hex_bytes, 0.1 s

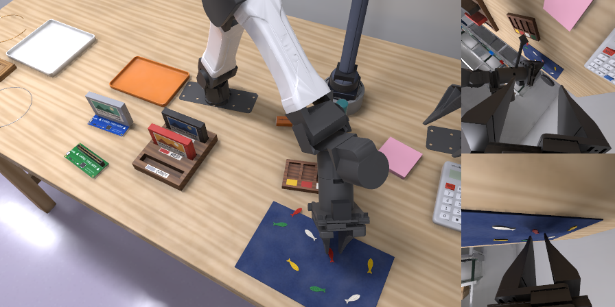R 117 695 274, 0 71 -71, 100 0 1, 21. L 318 570 421, -77 55 -33, 63 53 -57, 75. Camera 717, -8 81 58, 99 10 0

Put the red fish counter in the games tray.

82A7F781180280C7FDB85800800800800800800000
